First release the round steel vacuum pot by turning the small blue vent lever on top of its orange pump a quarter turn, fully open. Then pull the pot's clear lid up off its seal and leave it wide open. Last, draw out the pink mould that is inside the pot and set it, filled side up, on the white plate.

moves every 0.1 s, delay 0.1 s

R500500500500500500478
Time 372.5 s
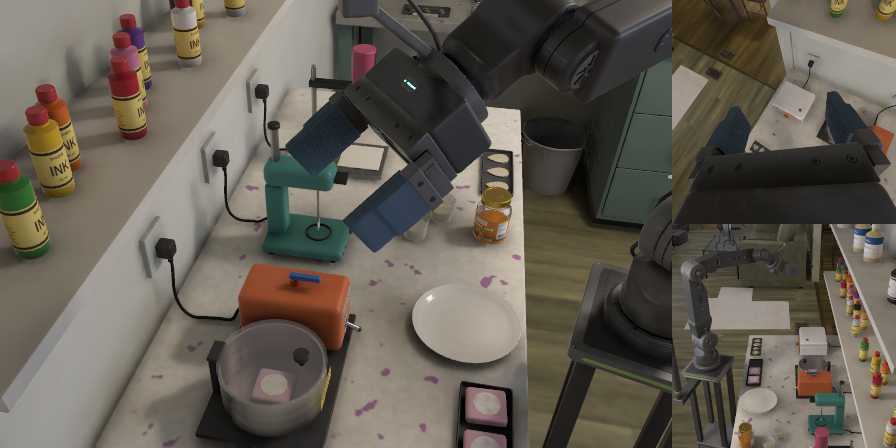C538 R501573349426556464457500590094

R499502502499502499500
R497505504497504498500
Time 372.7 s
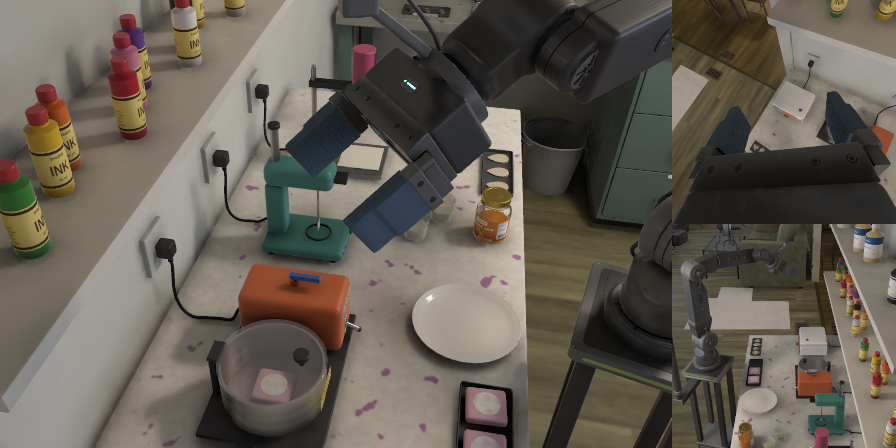C538 R501573349426556464457500590094

R493510508493509495500
R489516513488514491500
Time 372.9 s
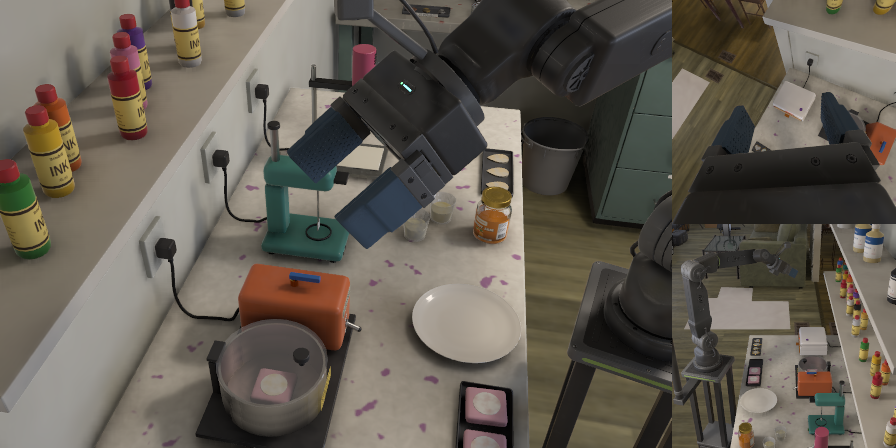C538 R500574350425557466460504592079

R486522517485518488500
R485525519483521488500
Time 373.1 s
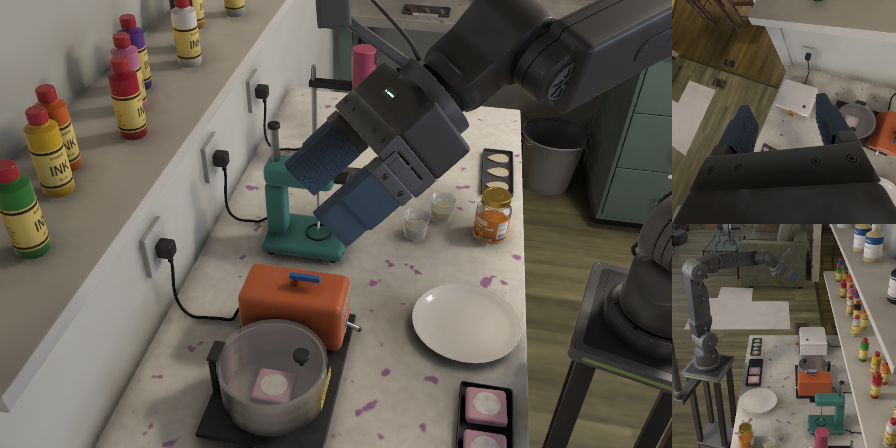C538 R498578353426559468472515595072

R486525520482522488500
R486525522482523488500
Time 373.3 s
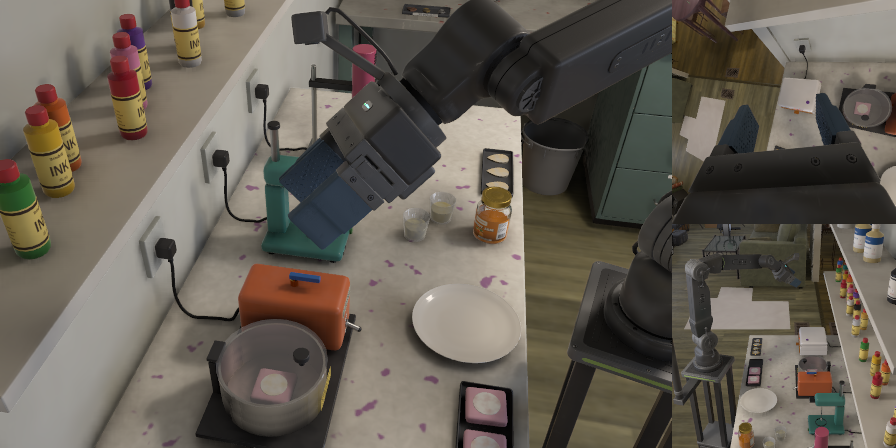C538 R494584357427562472489529595072

R487525523482523488500
R488526523483524489500
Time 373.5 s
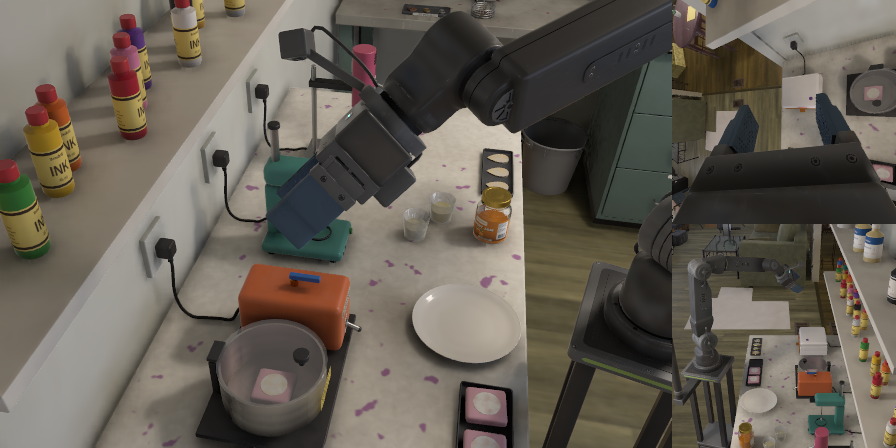C538 R492589362428565476507542591072

R489526523483524489500
R490526524483524490500
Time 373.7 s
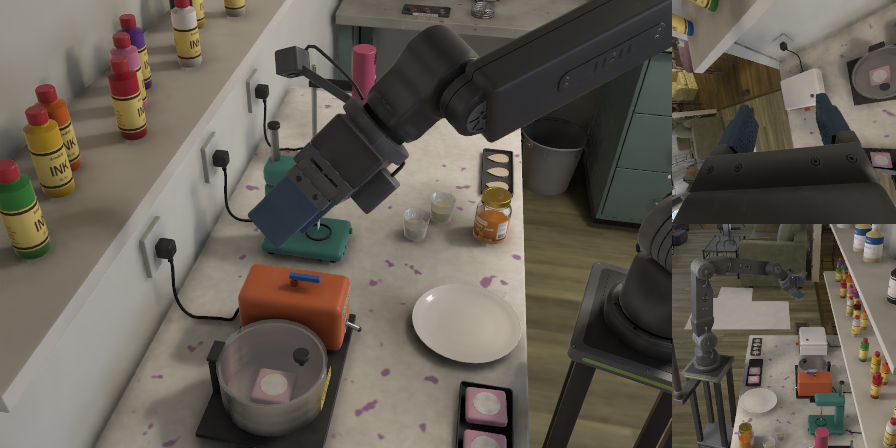C538 R489594367429568480526551582072

R491525524483525491500
R493525524483525491500
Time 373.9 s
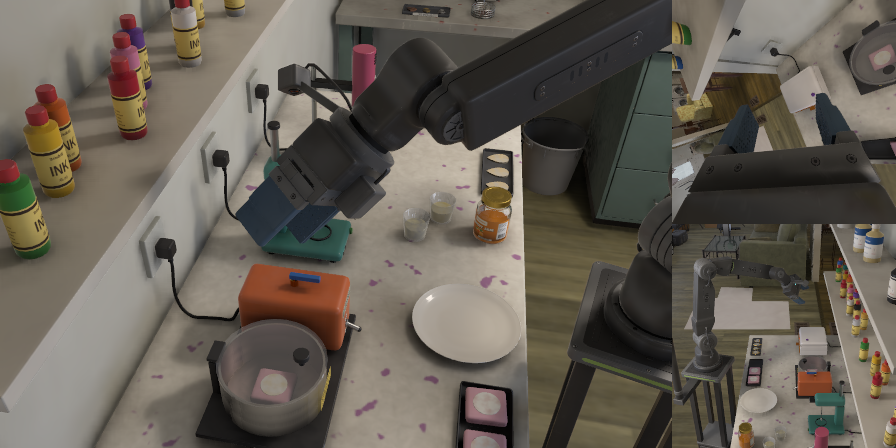C538 R487600372431571483543558569072

R494525525483525491500
R495525526483525492500
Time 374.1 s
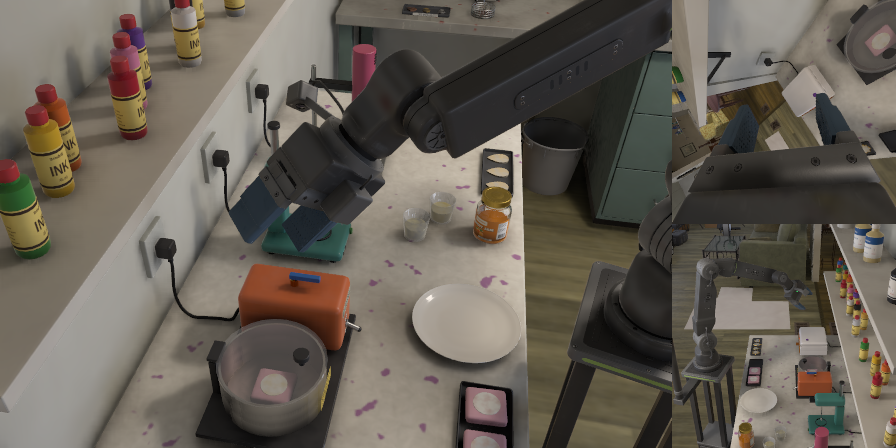C538 R486605377433573487558563552072

R495525526484526492500
R496524525484526492500
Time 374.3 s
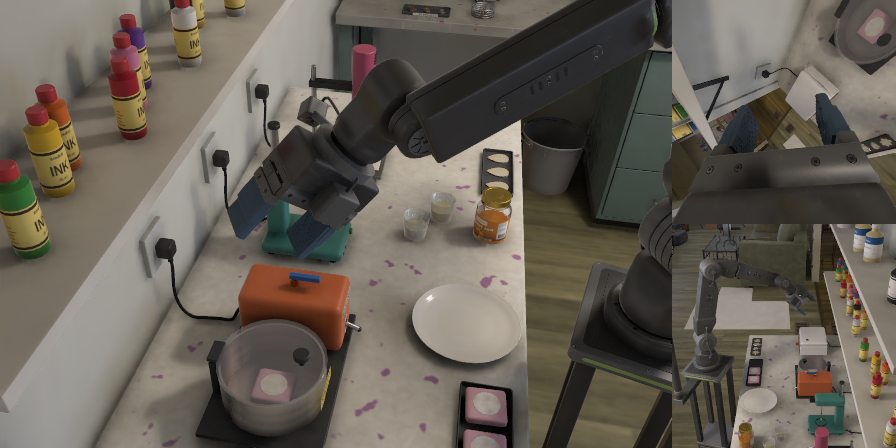C538 R485610382435576489569564533072

R497524525484526493500
R499524526484526494500
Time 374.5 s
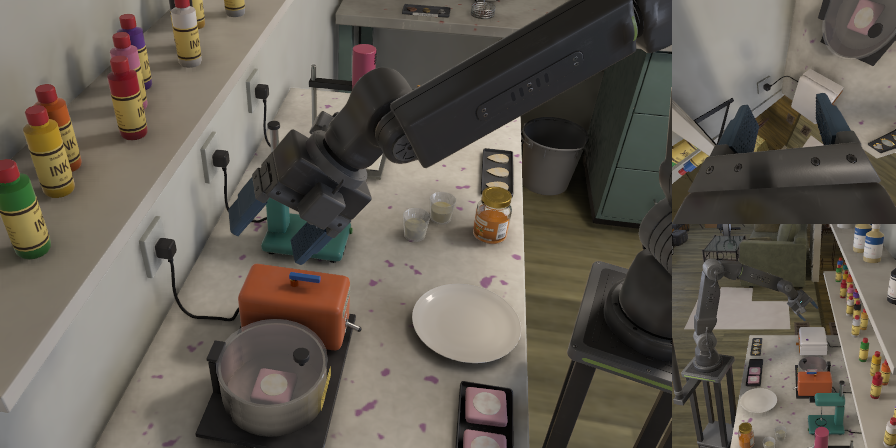C538 R484615387438578492577562511072

R500525526485527494500
R501524526485527494500
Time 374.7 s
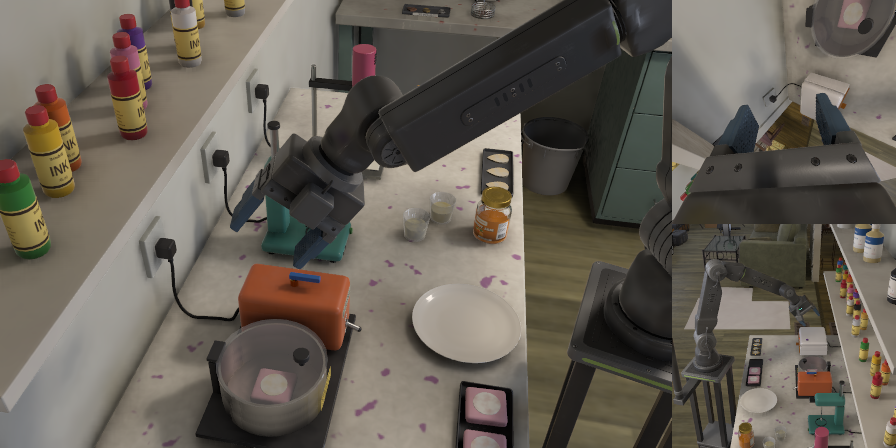C538 R484620393440580495580559489072

R502524526485527494500
R503524526486527495500
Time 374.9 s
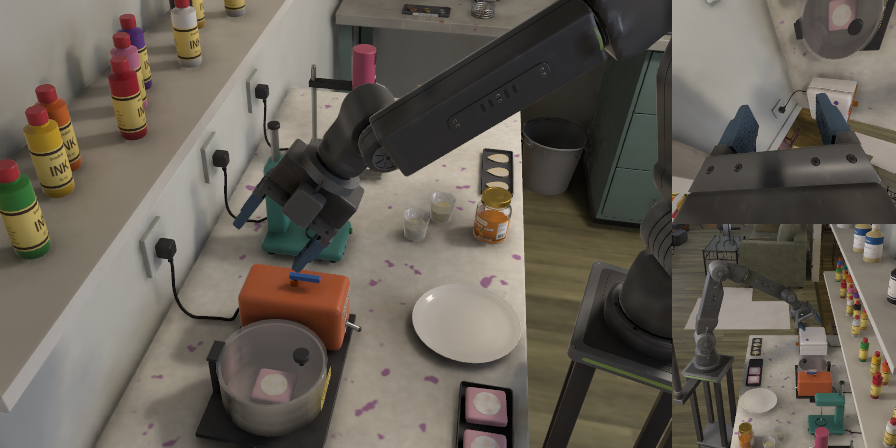C538 R484625398443582498578553467072

R504524526486528495500
R504523526486528495500
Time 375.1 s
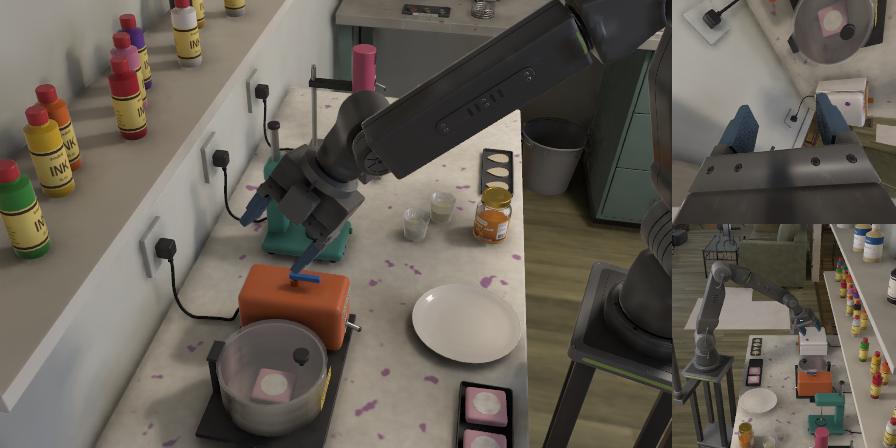C538 R485630404446584500572546447072

R505523526486528495500
R507523525487528496500
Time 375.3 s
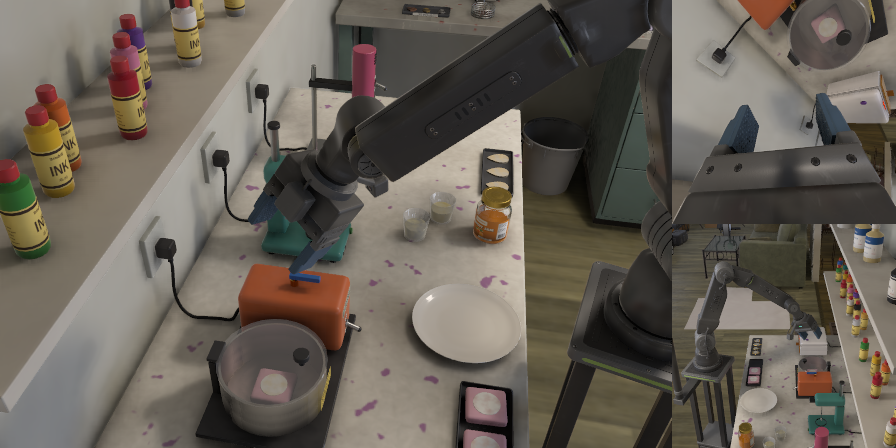C538 R486635409449586502560537429072

R508523524488528496500
R509523524488528496500
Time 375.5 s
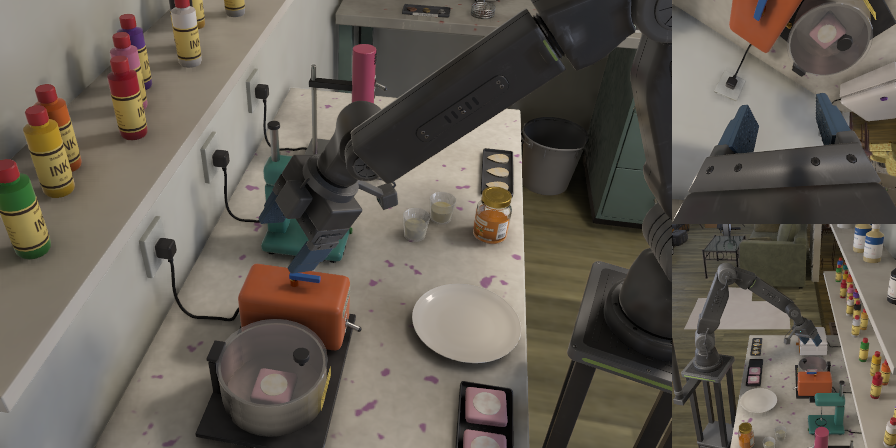C538 R487640414452588504545528416072

R510523524488529497500
R511522524488529497500
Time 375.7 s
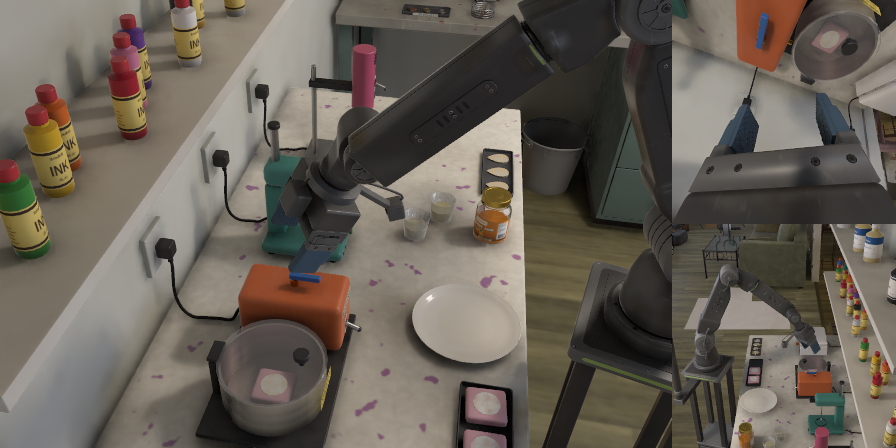C538 R489645419456589505528519406072

R511521522489528497500
R511520521490526497500
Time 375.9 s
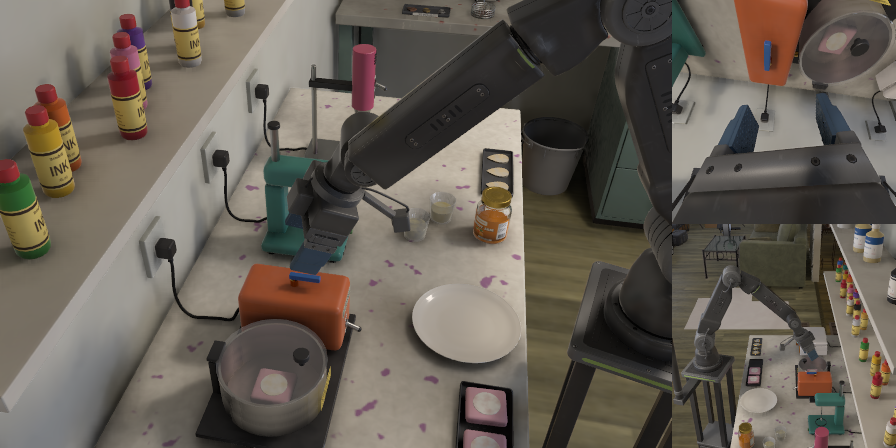C538 R491650424459591506508511401072

R509515516492521498500
R506510511494514499500
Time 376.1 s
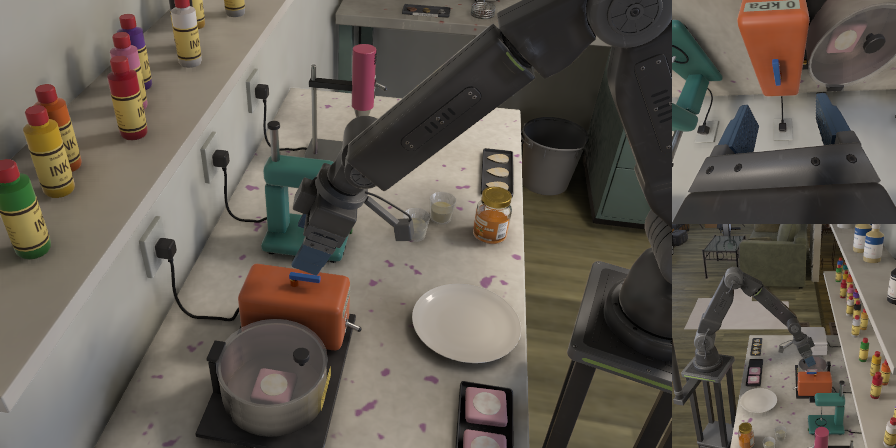C538 R494654428462592507490504401072

R503505506497507499500
hold
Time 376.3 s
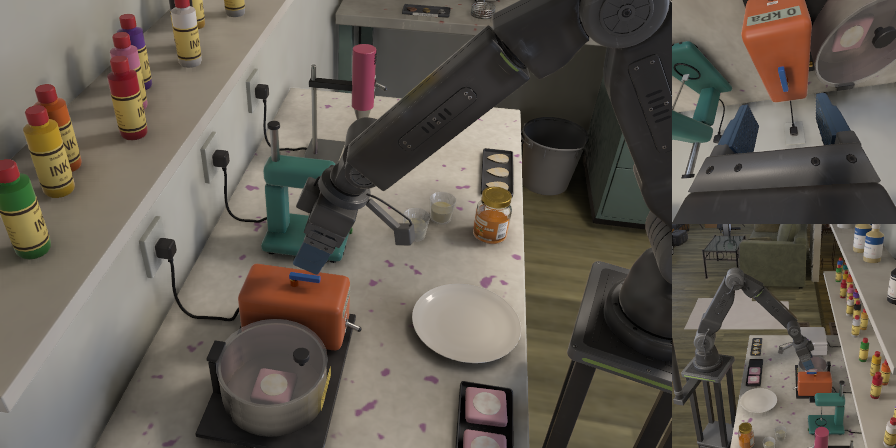C538 R495655430463593507481500402072

hold
R499501500500500500460
R498506500500500500460
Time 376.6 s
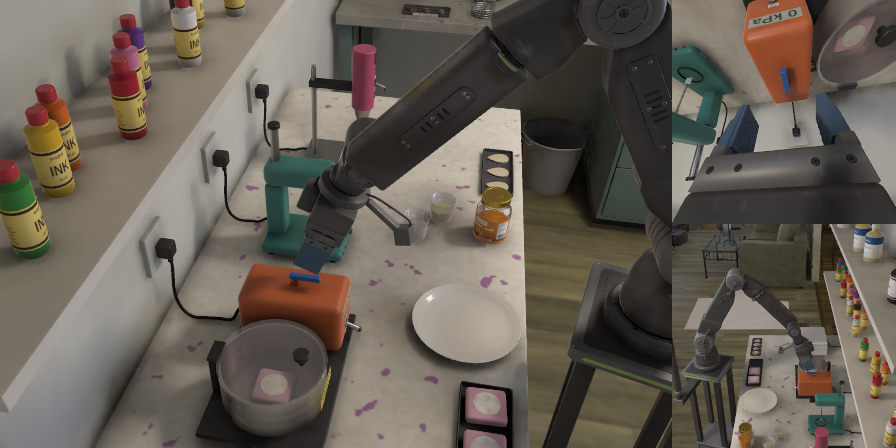C538 R495655430463593507480500402072

R496513500500500500460
R492524499
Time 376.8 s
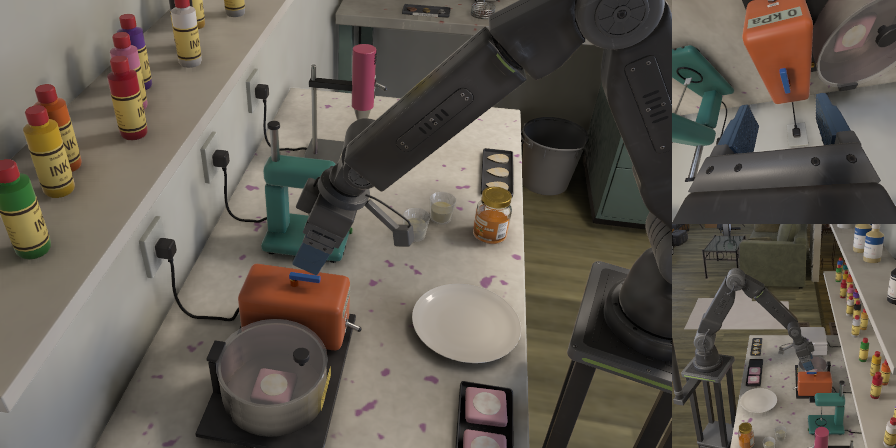C538 R494656431463593507480500402072

R489531499500500500460
R491528499500500500460
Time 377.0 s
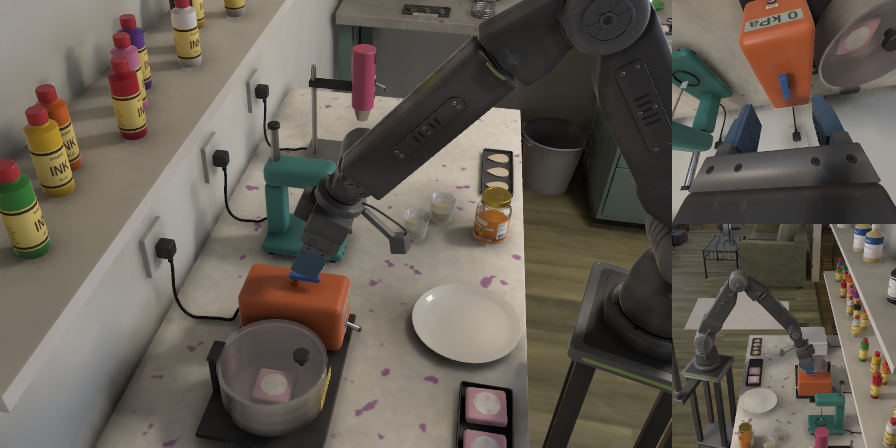C538 R493661430464593507480500402059

R494519499500500501460
R497509500500500501460
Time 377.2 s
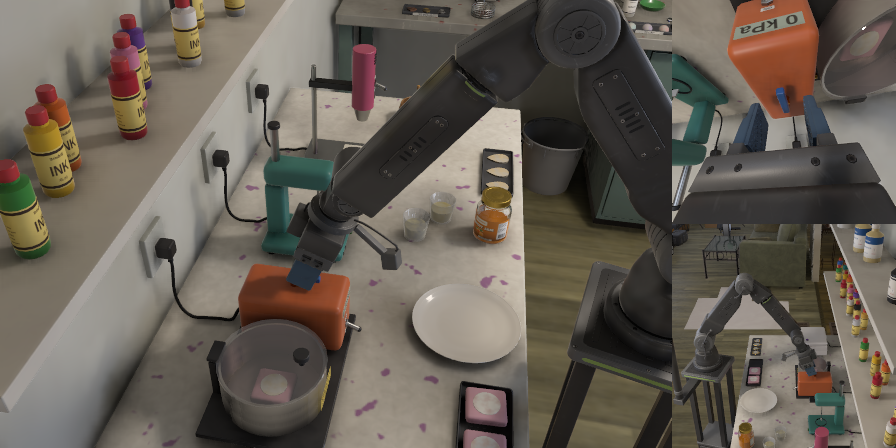C538 R491667430464593507480500402041

R499503500500500500467
R500500501500497500500
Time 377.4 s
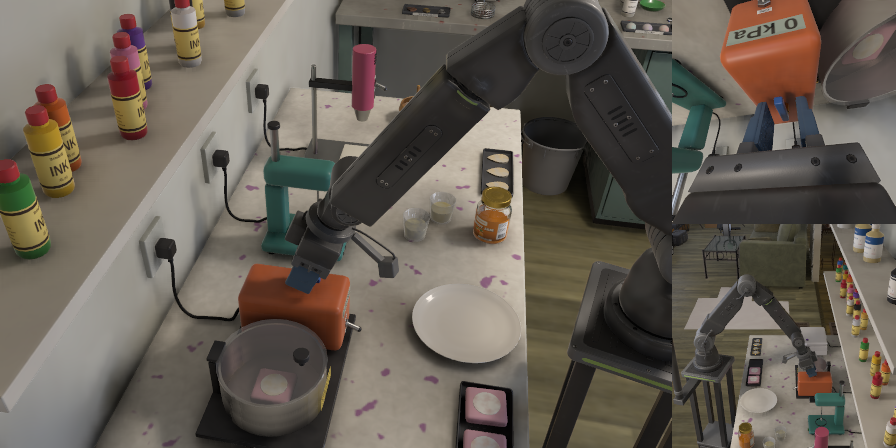C538 R490670430463593507480500402026

R500499501500494500500
R500499501500489500500
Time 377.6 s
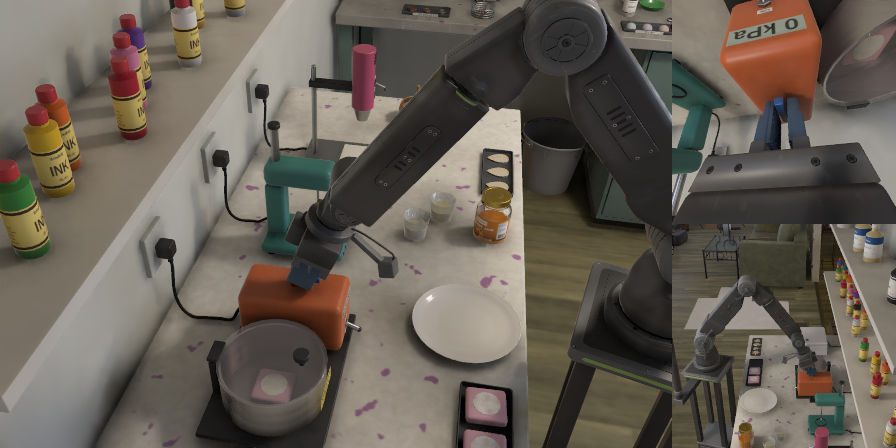C538 R490670430463593507482500402008

R500499501500484500500
R500499501500481500500
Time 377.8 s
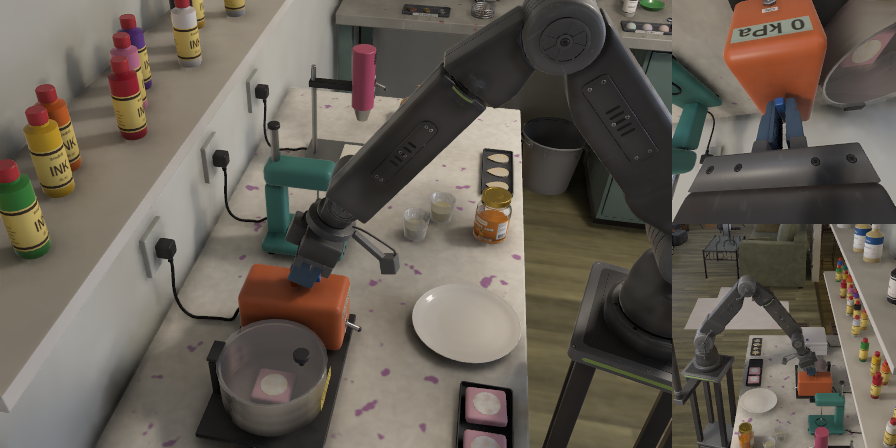C538 R490670430463593504488500401008

R499499501500478500500
R499499501500475500500
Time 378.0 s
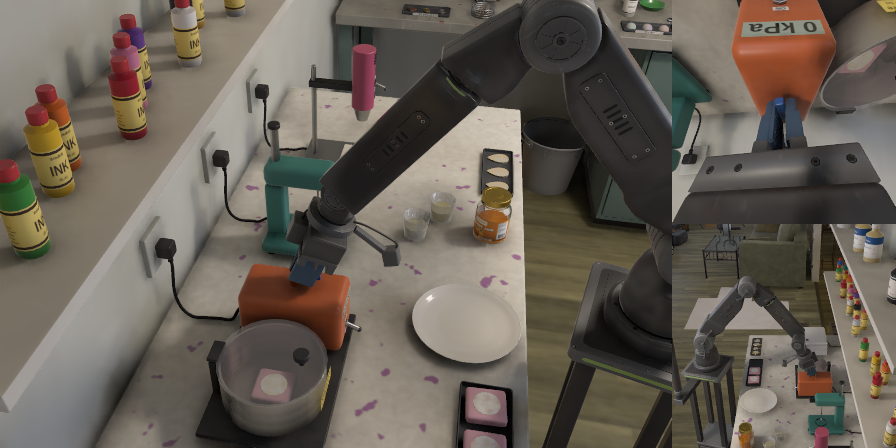C538 R490670431463593499501500400008

R499499501500472500500
R499499502500470500500
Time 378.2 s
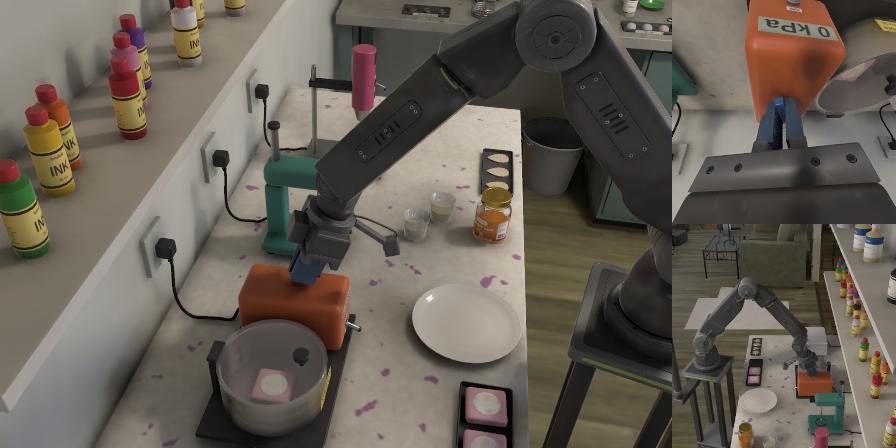C538 R490670431463593493518500402008

R499499501500469500500
R498499501500469500500
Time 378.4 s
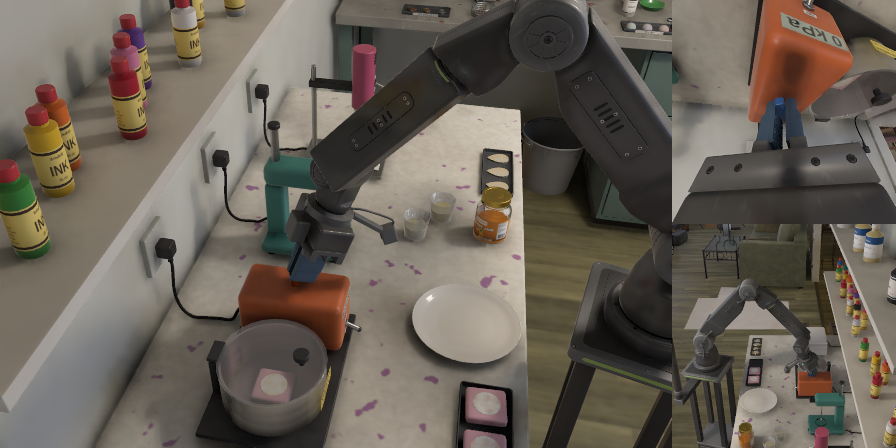C538 R490670432465593486538500407008

R498499501500469500500
R498499501500468500500
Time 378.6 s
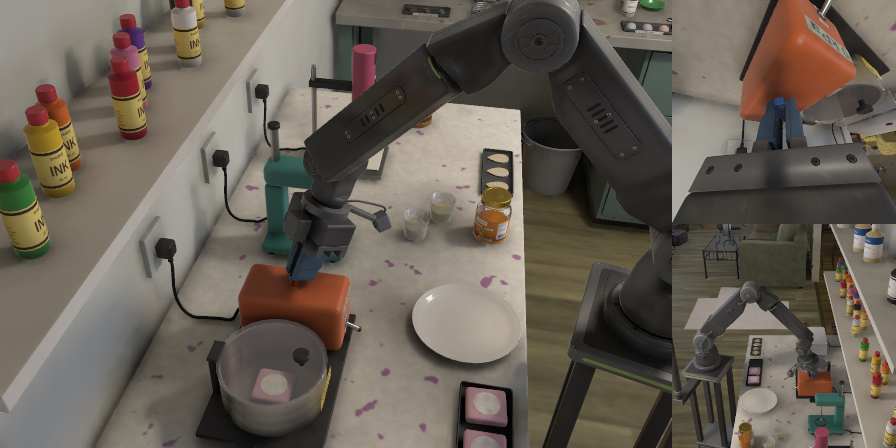C538 R490670432469593479557500418008

R498499500500468500500
R498499500500469500500
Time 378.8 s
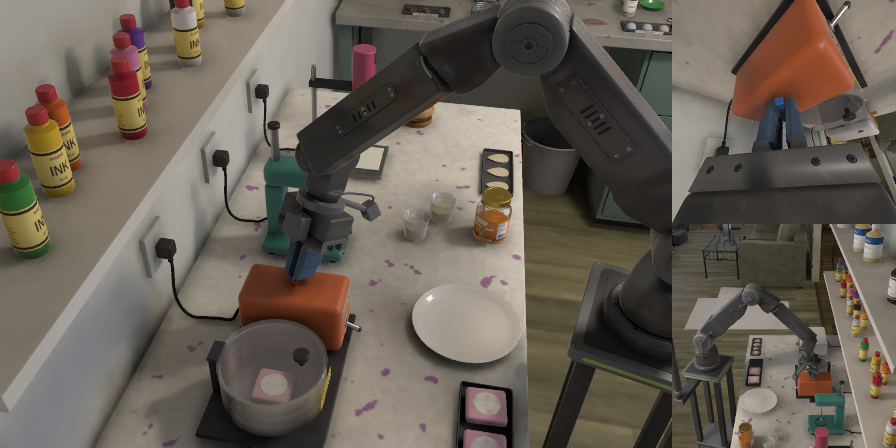C538 R489670433474593472573500432008

R498500500500470500500
R498499500500473500500
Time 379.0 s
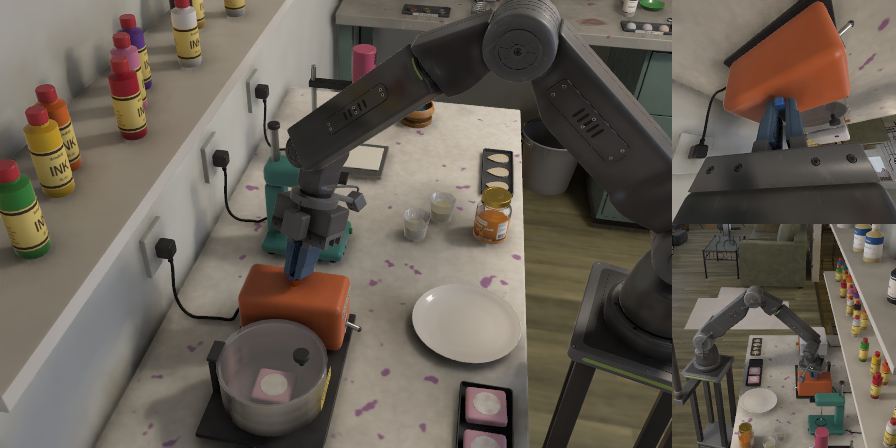C538 R489670433481593467586500450008

R498499499500477500500
R499499499500483500500
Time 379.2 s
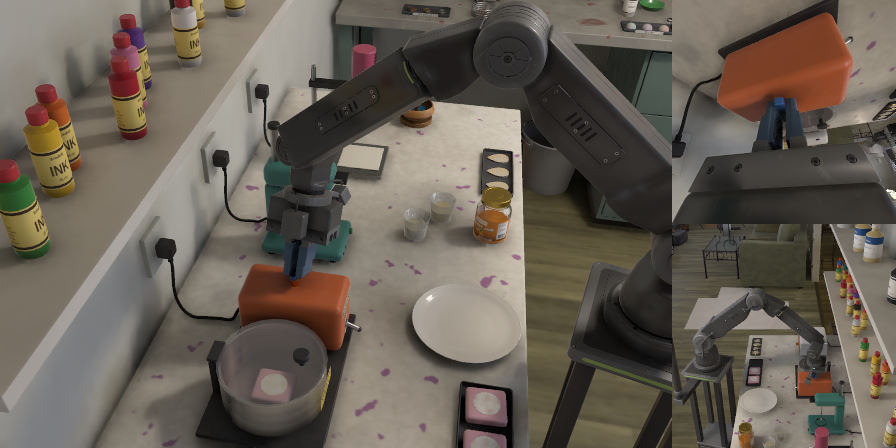C538 R489670433488593464595500467008

R499499499500489500500
R500499499500494500500
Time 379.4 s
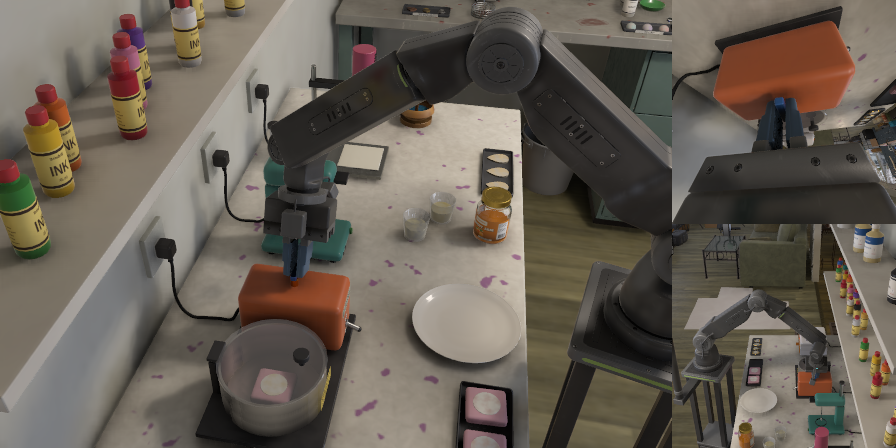C538 R488670433492593463598500479008

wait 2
R500499499500498500537
R500499500500499500500
R500498500500500500500
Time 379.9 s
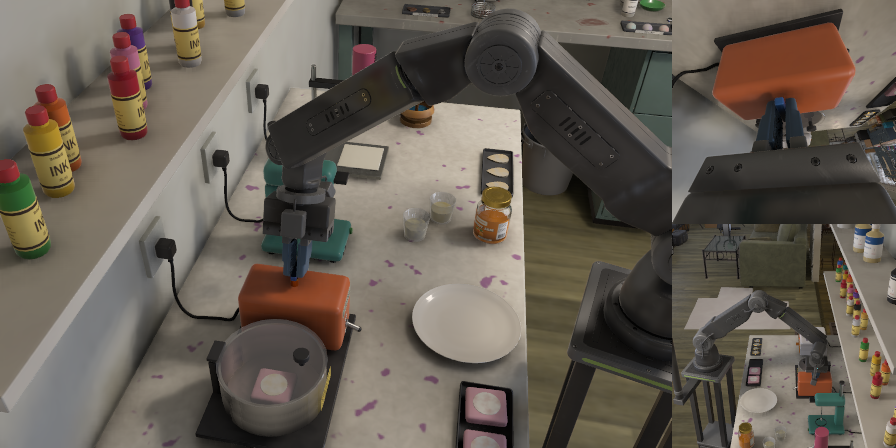C538 R488670433493593463598500481008

R500497500
R500491500
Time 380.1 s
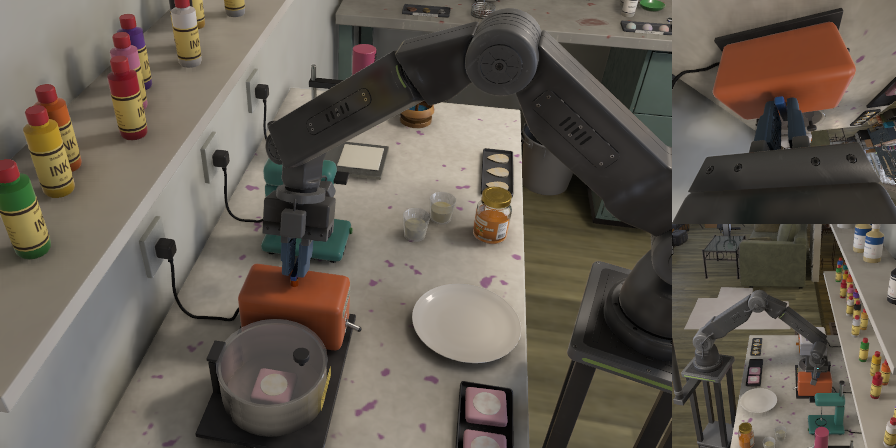C538 R488669433492593463598500480016

R501486500
R501481497500504500500
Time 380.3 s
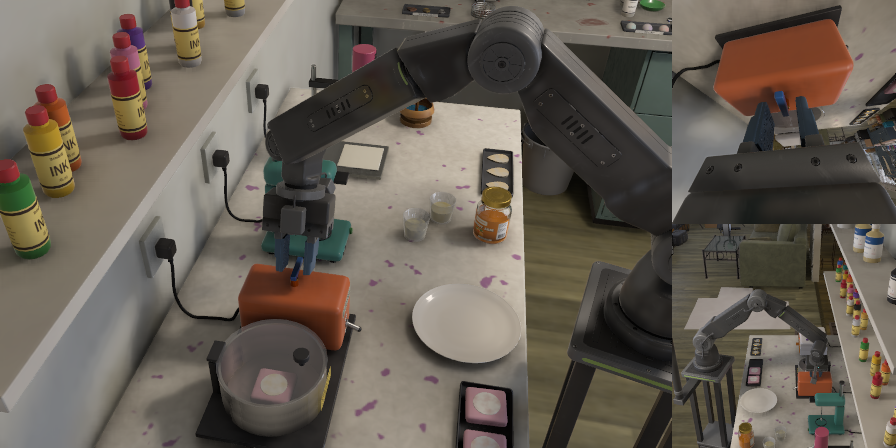C538 R488667433492593463598500481034

R501481492500509499500
R501488486500517499500
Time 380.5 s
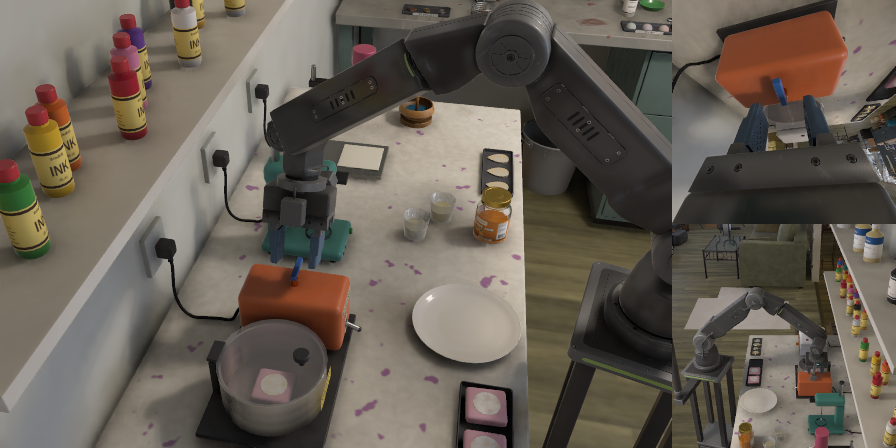C538 R488663432491593463597500477045

R502496481500524499500
R502500477500528500500
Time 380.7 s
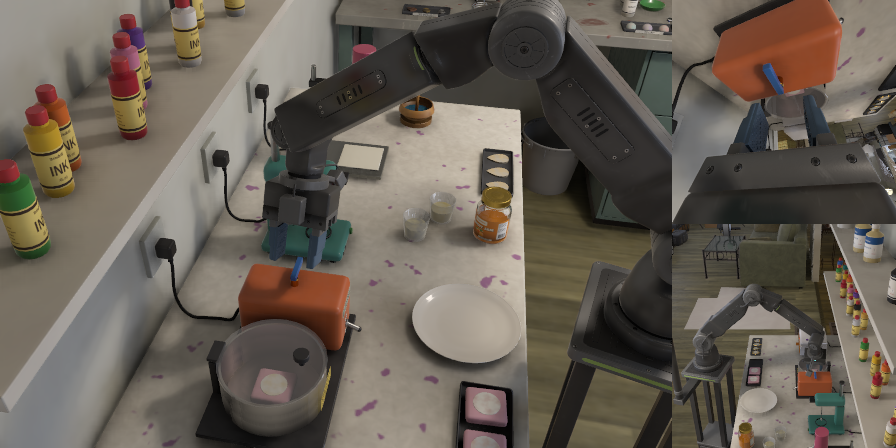C538 R489661429487593465593499464045

R502501475501529500500
R502502475501530499500
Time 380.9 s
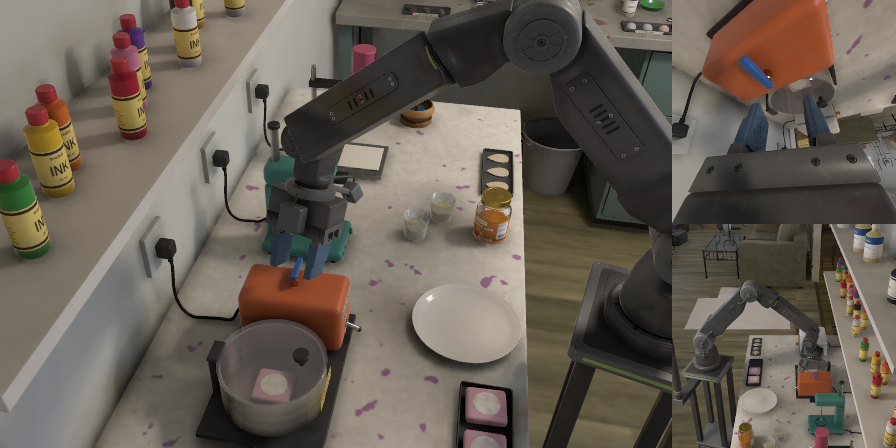C538 R489661424480593469584500445045

R502502476500530499500
R502501476500530499500
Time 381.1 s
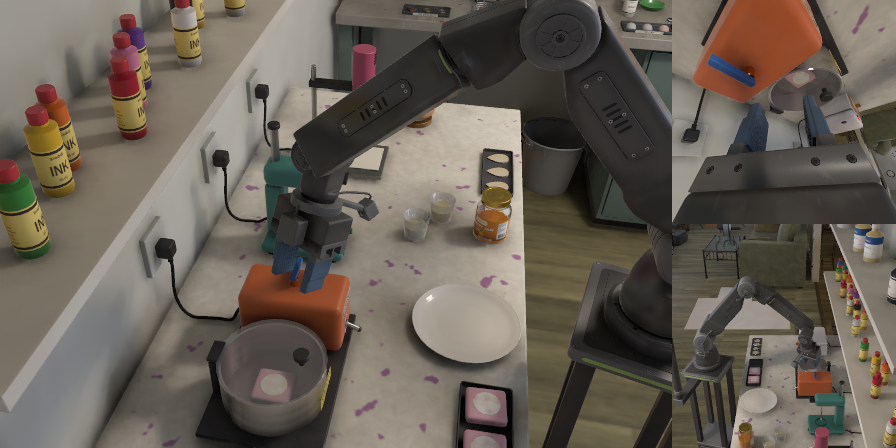C538 R489662419474593474570499429045

R503501477500530499500
R503501478500528500500
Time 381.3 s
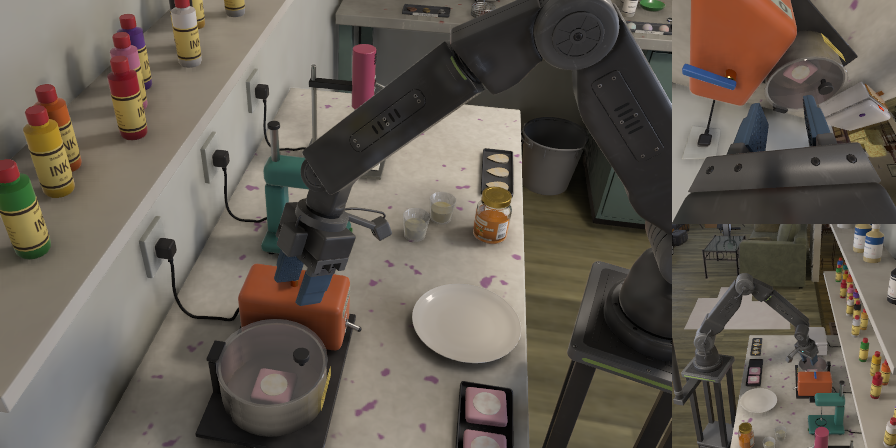C538 R490662414470593480553499415045

R503501480500525500500
R502501482500522499500
